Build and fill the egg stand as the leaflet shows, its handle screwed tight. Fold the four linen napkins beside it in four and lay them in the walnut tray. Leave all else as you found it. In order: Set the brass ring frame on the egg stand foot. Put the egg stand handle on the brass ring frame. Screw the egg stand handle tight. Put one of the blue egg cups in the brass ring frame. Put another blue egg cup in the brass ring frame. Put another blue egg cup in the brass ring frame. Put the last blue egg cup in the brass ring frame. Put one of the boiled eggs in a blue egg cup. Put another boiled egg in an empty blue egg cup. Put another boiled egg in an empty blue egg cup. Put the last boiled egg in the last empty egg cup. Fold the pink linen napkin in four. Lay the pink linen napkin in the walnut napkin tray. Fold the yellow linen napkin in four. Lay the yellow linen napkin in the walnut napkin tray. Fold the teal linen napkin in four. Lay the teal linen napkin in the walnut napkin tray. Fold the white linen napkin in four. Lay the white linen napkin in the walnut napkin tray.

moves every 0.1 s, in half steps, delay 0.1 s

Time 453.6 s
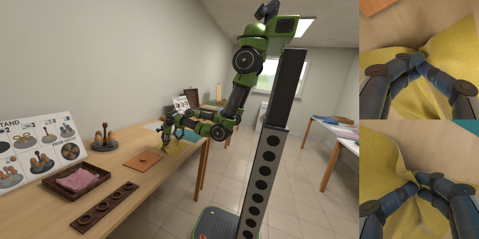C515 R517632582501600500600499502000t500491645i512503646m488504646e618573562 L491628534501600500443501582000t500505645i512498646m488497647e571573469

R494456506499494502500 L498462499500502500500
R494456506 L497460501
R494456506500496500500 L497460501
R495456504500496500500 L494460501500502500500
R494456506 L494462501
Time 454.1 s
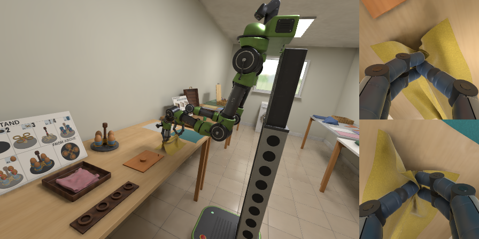C515 R515623583500600500600500506000t500491645i512503646m488504646e616573563 L490620534500600500444500583000t500505645i512498646m488497647e570572469

R494456506 L494462501499502502500
R494456506500498500500 L494464501499502502500
R492456504 L494462501
R492456504500496500500 L493462500500502500500
R492456504 L493462500
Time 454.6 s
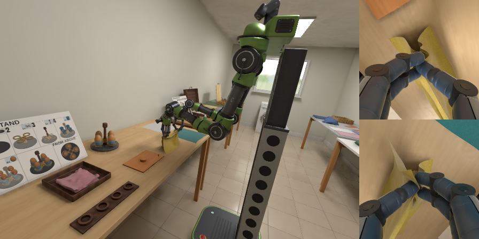C515 R513614584500600500600500508000t500491645i512503646m488504646e614572564 L489612535500600500445500583000t500505645i512498646m488497647e568572471

R492458504 L492462502500502500500
R492458504500498500500 L493464503
R494460506 L494468501500502500500
R494464506500498500500 L496472499
R495470504 L496478499
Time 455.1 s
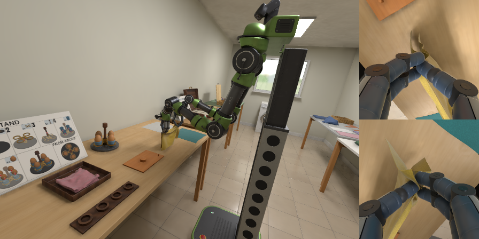C515 R511606585500600500599500510000t500491645i512503646m488504646e610571565 L487605536500600500446500584000t500505645i512498646m488497647e565571473

R496480502 L498484499
R499486502 L498490499
hold
hold
hold
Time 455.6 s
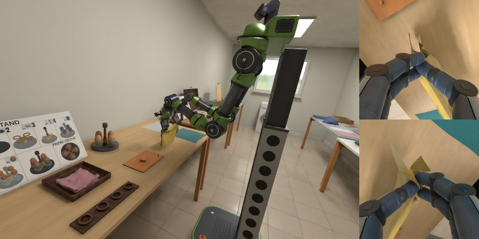C515 R510601586500600500599500511000t500491645i512503646m488504646e608571565 L486601536500600500446500584000t500505645i512498646m488497647e564571473

hold
hold
hold
hold
hold
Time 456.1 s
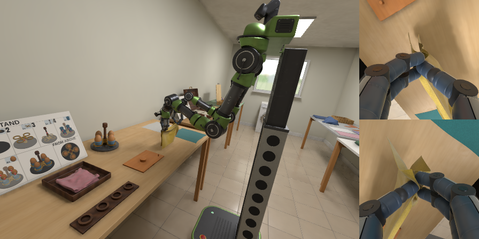C515 R510601586500600500599500511000t500491645i512503646m488504646e608571565 L486601536500600500446500584000t500505645i512498646m488497647e564571474

hold
hold
R503502499502498501500 L502502497
R506504499 L505504496501502503500
R508510498502498504500 L509510494
R512516496504498505500 L512516493501502506500
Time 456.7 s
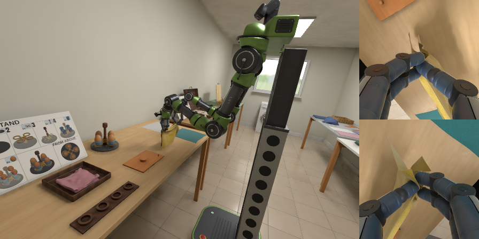C515 R510602586500600500599500511000t500491645i512503646m488504646e608571565 L487602536500600500446499584000t500505645i512498646m488497647e564571473

R516522494504498508500 L516522491503502507500
R520526492504496508500 L519526489503502509500
R523528491505496511500 L523530487505504511500
R527530489505496513500 L524530485505504513500
R527532489507496514500 L527532485505504513500
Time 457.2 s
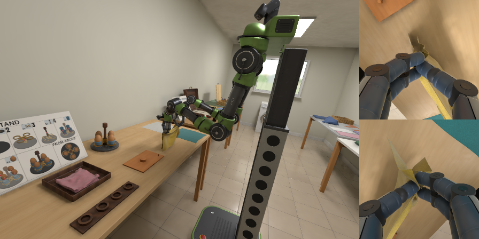C515 R513606584494600503599506514000t500491645i512503646m488504646e614572563 L490607534494600503448495585000t500505645i512498646m488497647e570572469

R529530488507496514500 L527530485504504515500
R529530488508496513500 L529530486504504515500
R529530488507496512500 L526530486505504513500
R529530488507496512500 L526530486505504513500
R529530488507496512500 L527530485505504513500
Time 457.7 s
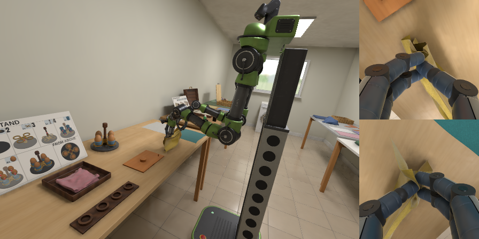C515 R519613582485599508598514517000t500491645i512503646m488504646e626574560 L495613532485599507452486586000t500505645i512498646m488501646e580574462

R529530488508496513500 L529530486505504513500
R528530487507496514500 L530530484505504513500
R528530487507496514500 L529530486504504515500
R531530487507496514500 L529530486504504515500
R531530487508496513500 L529530486504504515500
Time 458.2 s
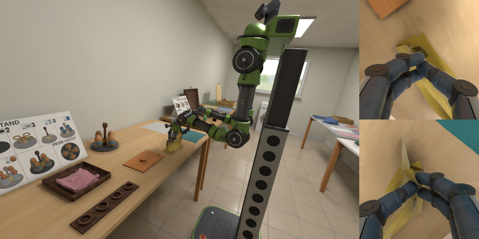C515 R524619579475596512595522521000t500491645i512503646m488504646e638574557 L500619529476596512456478587000t500505645i512498646m488501646e589574455

R531528487507496512500 L530530484505504513500
R529528488507496512500 L530530484505504513500
R531528487507496512500 L530530484504504515500
R531530487508496513500 L530530484503504514500
R531528487508496513500 L530528484504504515500
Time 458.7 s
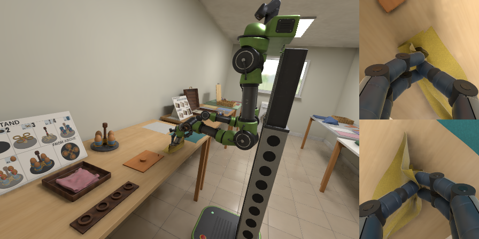C515 R529625577467593516593529525000t500491645i512503646m488504646e648573555 L506625527467593516461471587000t500505645i512498646m488501646e597572448

R532528488508496513500 L530528484504504515500
R533526486508496513500 L532528485504504515500
R533526486508496513500 L532526485504504512500
R533526486507496512500 L532526485504504512500
R532526488508496510500 L531526482504504512500
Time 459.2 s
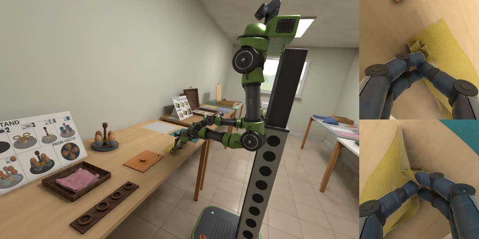C515 R535630574458589520589535529000t500491645i512503646m488504646e657570555 L512630524458589520467465588000t500505645i512498646m488501646e603570442

R531524487508498510500 L530526484504502512500
R528522487506498509500 L527522485502502511500
R524518490504498508500 L522518488502502508500
R519514493503498507500 L518512491501502506500
R512508496 L512508493501500506500
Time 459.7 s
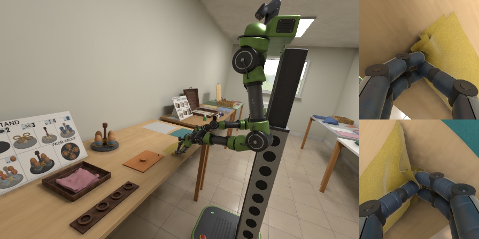C515 R541635571452585523586540533000t500491645i512503646m488504646e664568555 L517635522452585523472460587000t500505645i512498646m488501646e607568437

R507504497 L506504494501500503500
R503502499502500501500
hold
hold
R503500499
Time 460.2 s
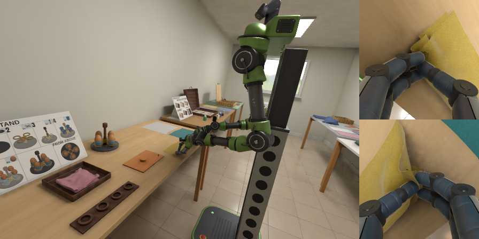C515 R541635571451584523585541533000t500491645i512503646m488504646e665568555 L518635521451584524473460587000t500505645i512498646m488501646e608568435

hold
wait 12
R503500499 L502502497
R506500499 L505500496
R508498498 L509500494
R512498496 L512498493
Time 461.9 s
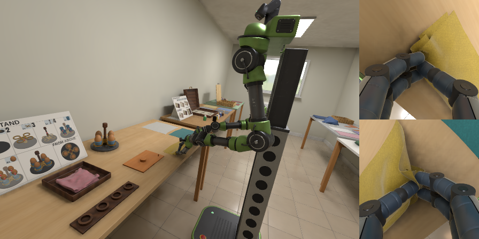C515 R542635571451584524585541533000t500491645i512503646m488504646e665568555 L518635521451584524473460587000t500505645i512498646m488501646e608568435

R515498496 L514498490
R516498494 L514496490
R515496496 L516496491
R515496496 L514498490
L513500492
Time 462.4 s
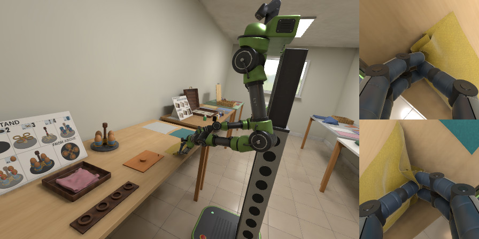C515 R544635570451584524585541533000t500491645i512503646m488504646e668567556 L521635520451584524473459587000t500505645i512498646m488501646e610567433

R509500497 L509500494
R506500499
hold
hold
hold
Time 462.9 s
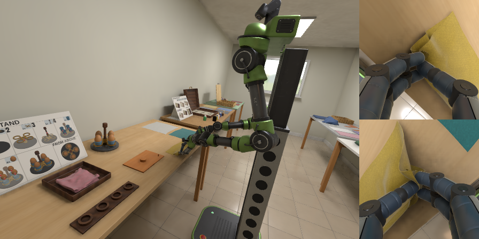C515 R545634569451584524585541533000t500491645i512503646m488504646e669566556 L522634519451584524472460587000t500505645i512498646m488501646e610566432

R504498501t500522488i500483491 L501498496t500477486i500518490m500515491
R507498500t500514492i500491494m500491494 L503498492t500486491i500510494m500506494
R509496501t500499498i500507499m500506499 L504496491t500504498i500493499m500489500
R511496502t500487501i500517501m500517501 L507496490t500516500i500484500m500481501
R512494501t500485502i500519501m500518501 L507496490t500518502i500485501m500485501
R512494501t500486502m500515501 L507496490t500515502i500484501m500485501
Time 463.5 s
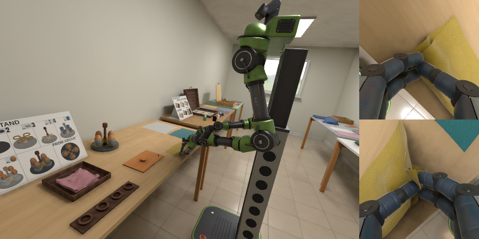C515 R547634570451584524585541533002t500489643i512509645m488509645e670566556 L522634518451584524472460587000t500508643i512494645m488493645e611565431

R512494501t500494500i500507500m500506500 L506494492i500491501
R509492501t500498500m500502500 L504490493
R506490502501498498500 L503486495498502499500t500502500i500497500m500496500
R503486502499496497500t500499500i500501500m500502500 L502480494497504498500t500504500i500496500m500495500
R505478503500494493500 L500466493492510494500t500503500
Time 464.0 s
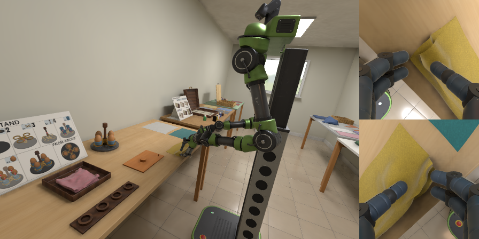C515 R549632570451584524585540534029t500476645i512523646m488522646e672565555 L524632516451584523473460587028t500523645i512478647m488479646e613564430

R505468503499492490500t500496500i500504500m500504500 L499454494487516491500t500504500i500495500m500496500
R502460504503486485500t500497500i500503500 L494454501483520486500m500497500
R501458503502482482500t500496500i500504500m500504500 L489462509480524484500t500504500i500496500m500496500
R497464498503478481500 L478472522479526481500
R493474493503476481500t500497500i500504500m500504500 L468478534480528479500t500503500i500497500m500497500
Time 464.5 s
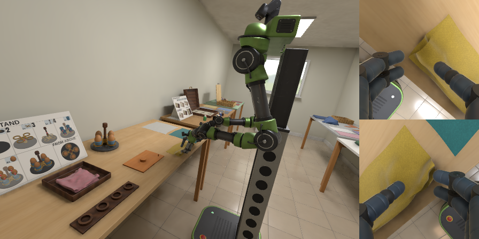C515 R549626570456587521585533540036t500473645i512526646m488526646e672565552 L523625516460589520480470593038t500528645i512473646m488473646e614565434

R488482485503476481500 L460480545482528480500
R485486480503476481500t500496500i500504500m500503500 L456484550482526480500t500502500i500497500m500497500
R481486475502476479500t500497500m500502500 L457486553483524482500t500502500m500498500
R480488472502474479500t500496500i500503500m500503500 L459490554483524482500t500503500i500497500m500497500
R480490469503474481500 L464490558482526480500
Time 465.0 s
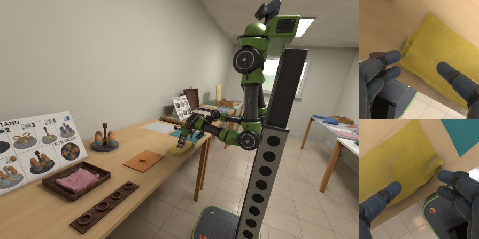C515 R547622567466593516581520555045t500468645i512531646m488531647e665568553 L516621525476596513496485599046t500532645i512469647m488469646e599572448

R481494468502474482500 L467492560482528480500
R479496464502474482500 L475496563483528479500
R478498461501474481500 L481500564486530478500
R477502456502474482500 L487502566487530479500
R476504453502474482500 L491504567487530479500
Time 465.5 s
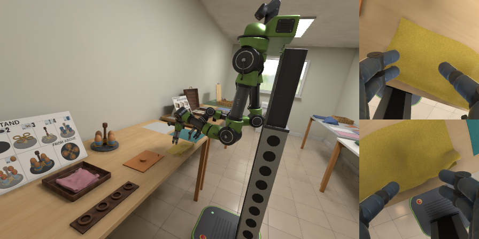C515 R542621560476596512571509570049t500466645i512533646m488533646e654571556 L510620537491600504515497599050t500534645i512467646m488467646e579574463

R476506453501474484500 L497506568488528482500
R476506453501476484500 L500508568488526482500
R479508457500478486500 L504510565490524483500
R481508461501482488500 L507512560490522483500
R487508469501486491500 L509510547493518486500
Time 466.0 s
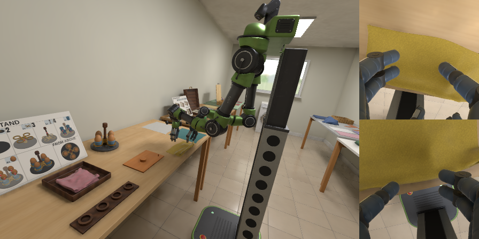C515 R537622551486598510557500582050t500466645i512533646m488533646e642573559 L509622552505600495535503594050t500534645i512467646m488467646e563570479

R493506478 L508506532497514491500
R496502488499496497500 L506502516
hold
L502498501500500500500
hold
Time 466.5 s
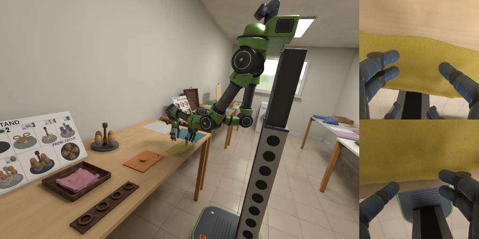C515 R535624546489599510552497586050t500466645i512533646m488533646e636574559 L510624558511599491544504590050t500534645i512467646m488467646e557566486

hold
L501500498
hold
hold
L501500498
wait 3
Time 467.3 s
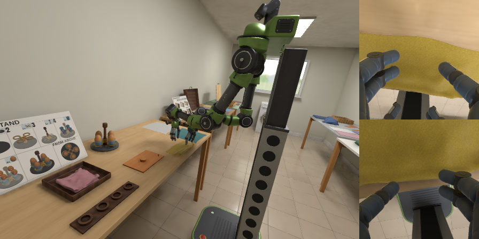C515 R535624546489599510552497586050t500466645i512533646m488533646e636574559 L510624558511599490543504590050t500534645i512467646m488467646e557566486

R501504498 L503502499
R501508498 L503508499500502500500
R500516500500502500500 L504516501
R500524500500504500500 L506524502500504500500
R497532501501506498500 L506530502500506500500
R497536501501506498500 L508536503502506501500
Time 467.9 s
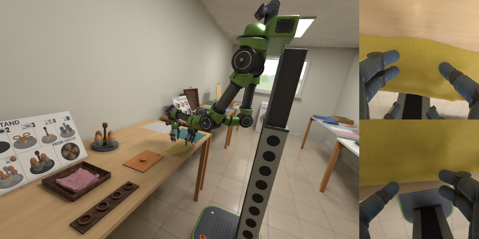C515 R535626547490599510552497585050t500466645i512533646m488533646e636574559 L510626559511599490544504589050t500534645i512467646m488467646e557566487

R497536501502506501500 L506534502502506501500
R499534502502506501500 L506532502502506501500
R500526500 L504524501
R500518500 L503518502
R498512499 L503514499
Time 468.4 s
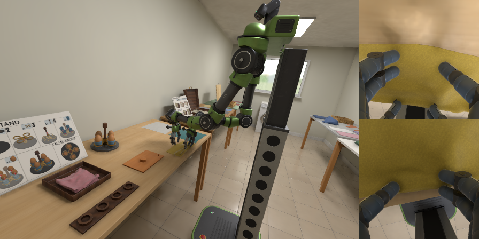C515 R534634547491599511556496583050t500466645i512533646m488533646e636574559 L511634559510599490548504587050t500534645i512467646m488467646e557565487

R501512498 L502512501
R501512498 L501510498
R501512498 L501510498
R501510498 L501510498
R501508498 L503508499
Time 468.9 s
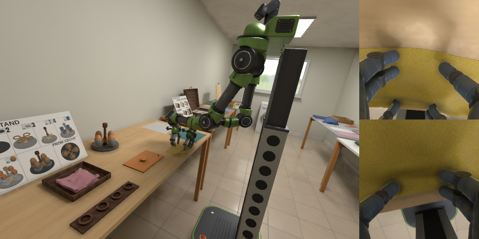C515 R534637547491599511556496583050t500466645i512533646m488533646e635574559 L512636559510599490549504587050t500534645i512467646m488467646e556565488

R503506499 L503506499
R503504499 L503504499
R503504499
L501502498
hold
hold
